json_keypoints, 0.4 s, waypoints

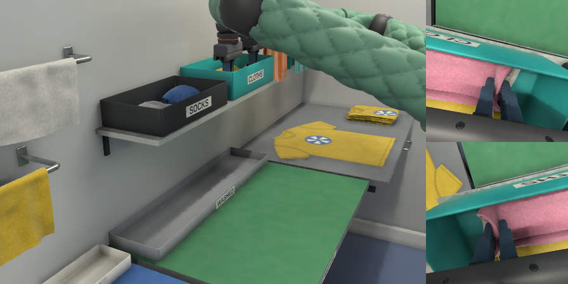R 832 -281 385, 0 0 -100, 0 100 0, 8. L 831 -84 384, 1 0 -100, 0 100 0, 11. Base. Camera 206 1148 684, 46 -82 -34, -88 -48 -1
{"right": {"points": [831.2, -282.0, 505.4, 831.7, -295.6, 385.3, 831.8, -267.4, 385.4]}, "left": {"points": [830.4, -83.8, 504.0, 831.2, -68.8, 383.9, 831.1, -100.0, 384.1]}, "base": [0.0, 0.0, 0.000]}

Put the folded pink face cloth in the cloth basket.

{"right": {"points": [830.5, -282.1, 504.1, 831.3, -316.5, 384.2, 831.5, -248.3, 384.1]}, "left": {"points": [830.4, -83.5, 503.8, 831.2, -48.9, 383.6, 830.9, -119.1, 383.9]}}
